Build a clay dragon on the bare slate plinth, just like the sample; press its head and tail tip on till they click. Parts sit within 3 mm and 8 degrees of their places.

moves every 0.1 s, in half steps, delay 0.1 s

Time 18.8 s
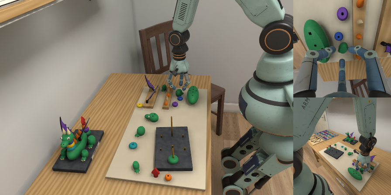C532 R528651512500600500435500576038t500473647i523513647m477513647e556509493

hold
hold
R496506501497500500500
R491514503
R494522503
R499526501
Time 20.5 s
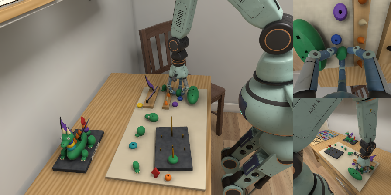C532 R527658512499600499435500576029t500478647i520512647m481511648e552514496

Rt500511495i487492493m514492492
Rt500514494i483490492m517490491
hold
Ri485491492m515491492
hold
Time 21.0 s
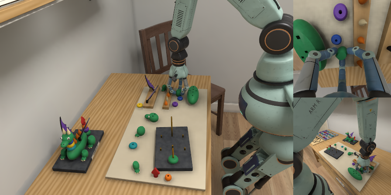C532 R527659512499600499435500576026t500479646i518511646m483510646e552514496

hold
R499474496500498500500
R496444487500494500500
R489420466500488500500
R484410440500484500500
R476414418499480499500
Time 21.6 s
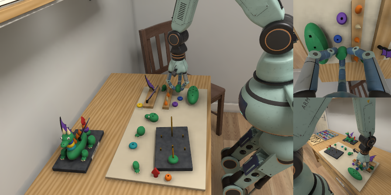C532 R526645506499600499431500572026t500479646i518511646m483510646e561503487

R473426401499478499500
R469440391499474499500
R468450386499472499500i486490492m514491492
R467462382497472500500
R467470376497470500500
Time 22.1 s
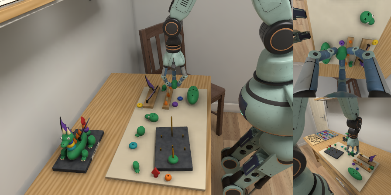C532 R518627475500600500415500552026t500478646i518511646m483510646e569495471

R465478375497470500500
R465484375497472500500
R465494375497472500500
R465504375497470500500
R465516375497472500500
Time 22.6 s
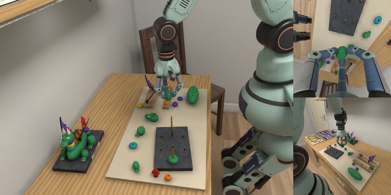C532 R509623445500600499404500530026t500478646i518511646m483510646e565497458

R465530378497474500500
R469548388497478500500
R475566405497482500500
R483582433497484500500
R492588463497488500500
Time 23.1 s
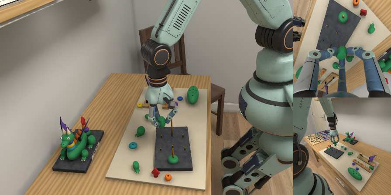C532 R501635416501600499400501509026t500478646i518511646m483510646e552510443

R496576484
R499552496i486489492m514490493
R500528500
hold
hold
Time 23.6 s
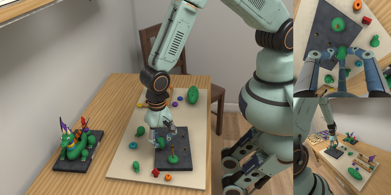C532 R500649413501600498400501505026t500478646i518511646m483510646e546518440

hold
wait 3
R499504501500498500500
R499510501
R497510500503498500500
R499508499
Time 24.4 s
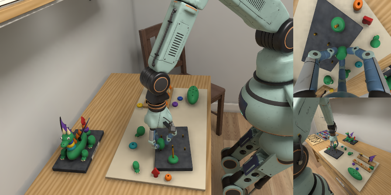C532 R500650413501600498400501504026t500478646i518510646m483510646e545519439

R500508500500500500500
R500508500
R500506500
hold
Ri487488492
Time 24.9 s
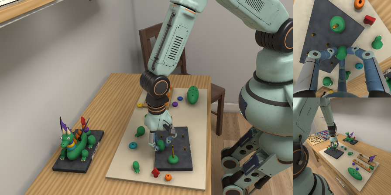C532 R500652413501600499400501504026t500478646i518510646m483510646e544520439

hold
hold
R500506500
R500512500
R500510500
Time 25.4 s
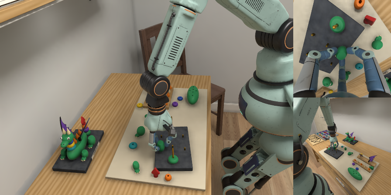C532 R500654413501600499400501504026t500478646i519510646m483510646e544521439

hold
hold
Rt500507498i493494497m507495497
Rt500499500i499500500m501500500
Rt500498500i502501500m498501500
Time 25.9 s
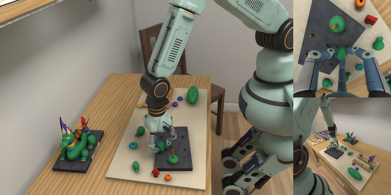C532 R500654413501600499400501504027t500478647i519510646m483510646e543521439

Rt500496500i503502500m496502500
Rt500496500i503502500
Rt500498500i503501500
R500500500i501500500m497502500
Ri501501500
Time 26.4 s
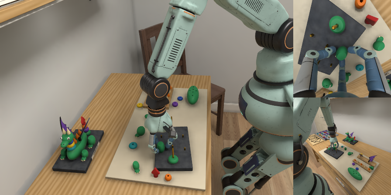C532 R500654413501600499400501504036t500473647i523513646m478513647e543521439

R500492500
R500478500
R501458504t500499500m499500500
R503434509
R507418527500502500500
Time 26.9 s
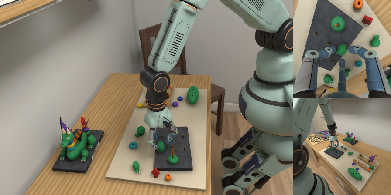C532 R501643414501600499400501504039t500472647i524514646m476513647e548515441

R515414555500504500500
R523424581501506499500
R527440599501508499500
R531462609501508499500
R533478618501508499500
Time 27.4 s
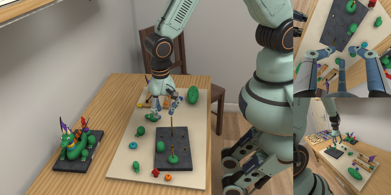C532 R508626439501600498401501510039t500472647i524514646m476513647e561500456

R533494621503508500500
R533508621503508500500
R533522618503508500500
R532536616503508500500
R531550609501506499500
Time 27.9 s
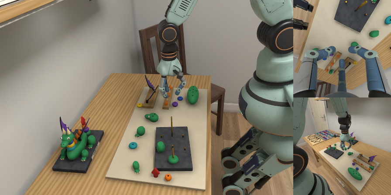C532 R516630468500600499401500517039t500472647i524514646m476513647e566497469

R529566602501506499500
R524580585503506500500
R517588564503506500500
R512580541
R505562520501502501500
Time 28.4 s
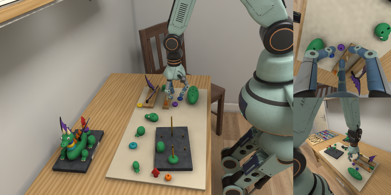C532 R521652489500600499402501522039t500472647i524514646m476513647e553508480

R503538506
R501516501
hold
hold
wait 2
R499512501
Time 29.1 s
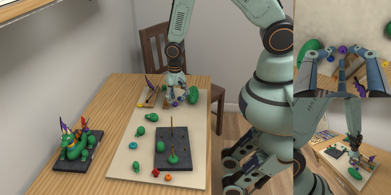C532 R521655489500600499403500522039t500472647i524514646m476513647e549511482

R496524501501500499500
R496528501
R497526500
R500516500
hold
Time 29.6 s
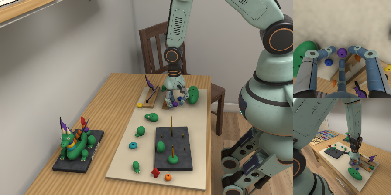C532 R521661489500600500403500522039t500472647i524514646m476513647e545516483

hold
hold
Rt500506500i496498500m505498500
R499500501
Rt500506500i496498500m505498500
Rt500506500i496497500m505497500
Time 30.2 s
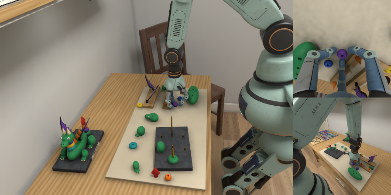C532 R521661490500600500403500522029t500478647i520512647m481512647e545516483

Rt500506500i496497500m504497500
Rt500503500i496497500m502498500
Rt500505497i494497497m506496497
Rt500510495i488493494m512493493
Rt500514493i484490491m517490490
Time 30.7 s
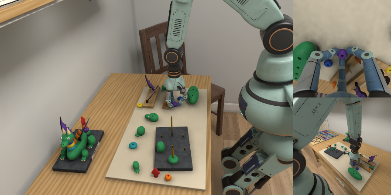C532 R521661490500600500403500522023t500481647i517510647m483510647e545516483

hold
hold
Rm515490492
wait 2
R500474500
R499446499
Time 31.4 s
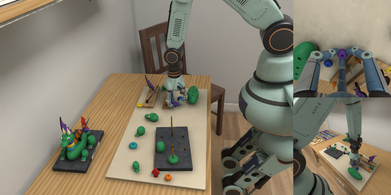C532 R520659490500600500403500522022t500482646i517510646m484510646e546514482

R497430486500492500500
R496424467500484500500
R493424438500474500500
R492432411500468500500
R488442395500462500500
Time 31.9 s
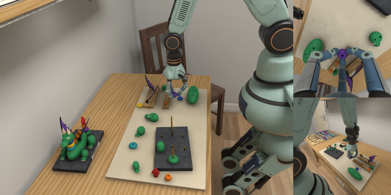C532 R519640477500600501400500505022t500482646i517510646m484510646e560501472

R488452387499456499500
R486462382499452499500
R485468378499450499500
R488476378497450500500
R486482377497450500500
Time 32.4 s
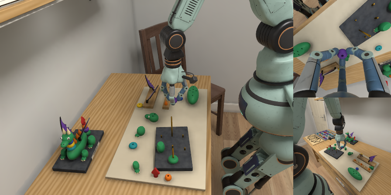C532 R516628442499600501410500457022t500482646i517510646m484510646e566497459

R485488375497450500500
R486496374499452499500i485491491m514490492
R485508375499456499500
R486518380497458500500
R490534395497466500500
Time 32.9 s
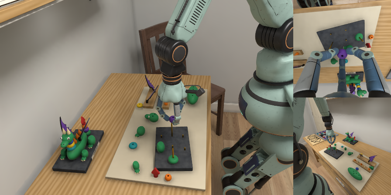C532 R512629412500600501432501426022t500482646i517510646m484510646e561502444

R493546415497474500500
R494548448497484500500
R496542476499490501500
R499524493499494501500
hold
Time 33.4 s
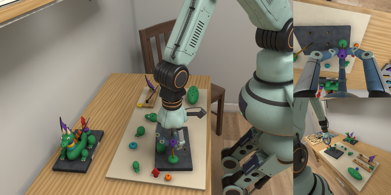C532 R511639399500600500445500417022t500482646i517510646m484510646e555511434

R501502501
hold
hold
Ri486490492m514490492
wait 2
R497504497503500497500
R496508499504500496500
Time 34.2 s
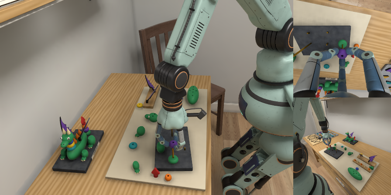C532 R511639399500600500445500417022t500482647i517510646m484510646e555511434

R496510499
R499510499
R500508500
R500508500
hold
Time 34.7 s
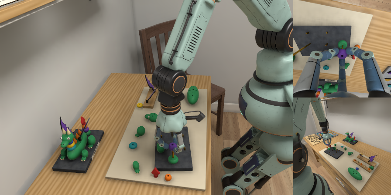C532 R511642399501600502445502417022t500482647i517510646m484510646e553513433

hold
hold
R500516500
R500532500
R500538500
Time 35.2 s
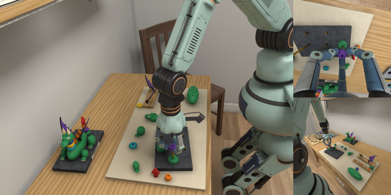C532 R511646399501600502445502417022t500482647i517510646m484510646e552515432

R500536500
R501530501
R500520500
R500510500
Ri487489492
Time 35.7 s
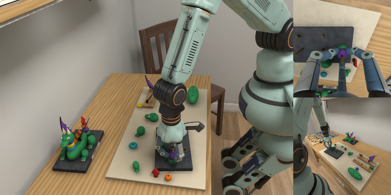C532 R511652398501600502445502417022t500482647i517510646m484510646e549520430

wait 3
Rt500507497i493495497m507495497
Rt500501500i499500500m501500500
Rt500498500i502501500m498501500
Rt500496500i503502500m497502500
Rt500491500i507504500m493504500
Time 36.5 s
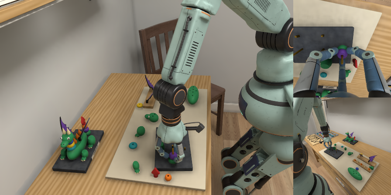C532 R511652399501600502445502417027t500479647i519511646m482511646e549519430

Rt500492500i507504500m493504500
Ri504502500m495502500
hold
R500492500t500500499
R500480500t500501500
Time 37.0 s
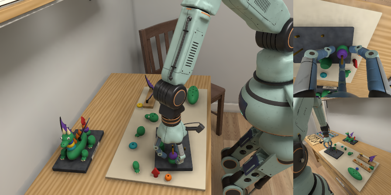C532 R511652399501600502445502417041t500471647i525514646m475514646e549519430

R500462500
R500446500
R494440508500502500500
R484444521500506500500
R470458546500510500500
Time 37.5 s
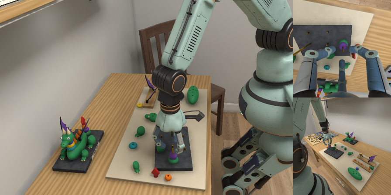C532 R509638401501600502443502418041t500472647i525514646m475514646e554511435

R451474573500514500500
R441490591500518500500
R435504599501522501500
R435520599500522503500
R436532598500522503500
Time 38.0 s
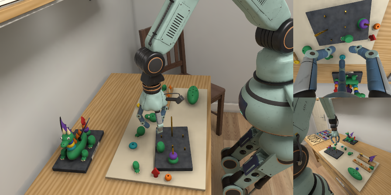C532 R494637425500600501430501429041t500472647i525514646m475514646e549512448

R443542588499520501500
R452552574499518501500
R465554553501512501500
R481546529501506501500
R491530511501504501500
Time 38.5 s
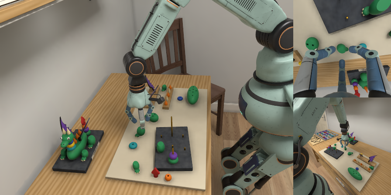C532 R482650442501600500420500440041t500472647i525514646m475514646e539522455

R497514503
hold
hold
R501500499
hold
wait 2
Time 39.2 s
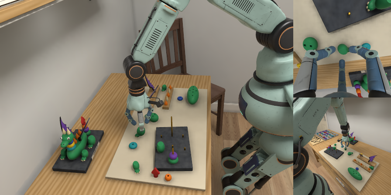C532 R482651442500600500420500440041t500472647i525514646m475514646e538523455

R499518499
R499534499499498501500
R497538500
R499528501
R500516500
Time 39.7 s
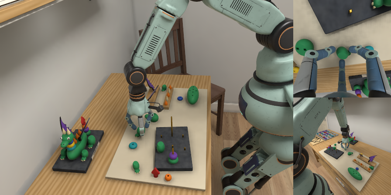C532 R482659442499600500421499439041t500472647i525514646m475514646e535528454

hold
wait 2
Rt500506500i496498500m504498500
hold
Rt500506500i496498500m504498500
Rt500506500i496498500m504498500
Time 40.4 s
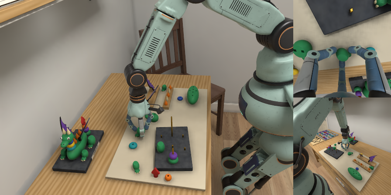C532 R482659442499600500421499439033t500477647i522513646m478512646e535528454

Rt500506500i496498500m504498500
Rt500501499i499499500m501500500
Rt500505497i494496497m506496497
R500502500t500510495i488493494m513492494
Rt500514494i484491492m517490491
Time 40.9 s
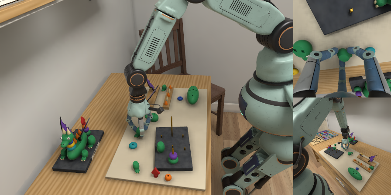C532 R482659442499600500421499439027t500481646i519511646m480511646e534528454

hold
hold
hold
R501476499500510500500
R504446496500524500500
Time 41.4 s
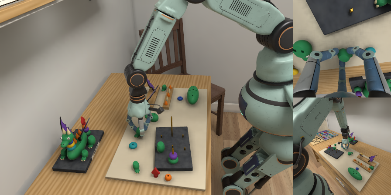C532 R482659442499600500420499440026t500482646i519511646m481511646e535527454

R516418488500546500500
R529406478501568499500
R542408465501582499500
R552422458499588499500
R559440454499590499500
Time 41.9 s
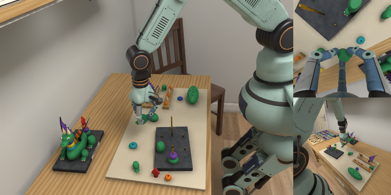C532 R489636436499600501400499493026t500482646i519511646m481511646e549510453

R563458450500588500500
R566472447501588499500
R566484447499586499500
R566500447499586499500
R564516449500584500500t500511495i484492492
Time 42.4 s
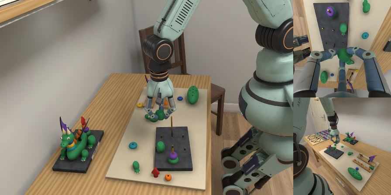C532 R509628421499600501433499574026t500482646i519511646m481511646e561502448

R563538450500582500500
R556556454500580500500
R544570465499572499500
R529576478499558499500
R516564490500542500500
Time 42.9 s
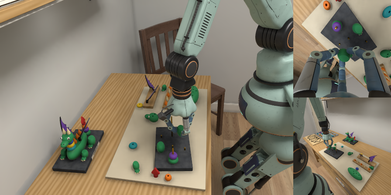C532 R522644410500600502496498600026t500482646i519511646m481511646e557508438

R507544496499526501500
R503522497499512501500
R500506500
hold
hold
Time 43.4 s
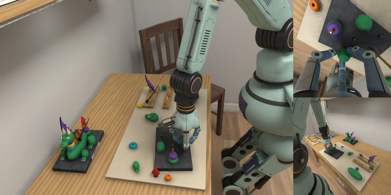C532 R523650410500600502508499600026t500482646i519511646m481511646e554511436

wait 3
R499506501
R497510503499500499500
R499510501
R500508500
R501510501
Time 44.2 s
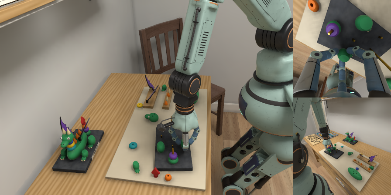C532 R522652410500600501508499600026t500482646i519511646m481511646e553513435

R501508501i483493492
R500504500
R500502500
hold
hold
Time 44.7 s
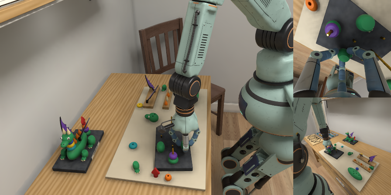C532 R522653410500600501508499600026t500482646i519511646m481511646e552513435

R500506500
R500512500
R500510500
hold
hold
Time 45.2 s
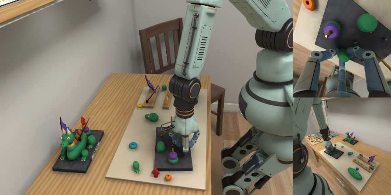C532 R522655410500600501508499600027t500481647i519512646m480511647e551515434

Rt500506498i492496497m509495497
Rt500501500i499500500m501500500
Rt500498500i502501500m498501500
Rt500496500i503502500m497502500
Rt500492500i505503500m496503500
Rt500493500i505503500m496502500
Rt500496500i501500500m499500500
hold
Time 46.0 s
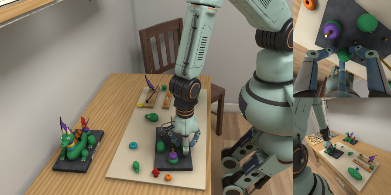C532 R522655410500600501508499600040t500473647i525515646m475514647e551515434

R500494500
R500480500
R500462500
R500442500
R493434498500494500500
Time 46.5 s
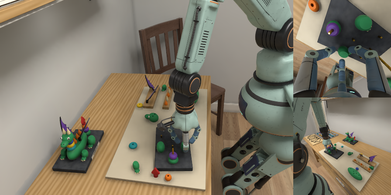C532 R522647410500600501508499600038t500473647i523514646m476513647e556509437

R482440495501482499500
R456452487501464499500
R427470476500446500500
R406488472500428500500
R397506471500416500500
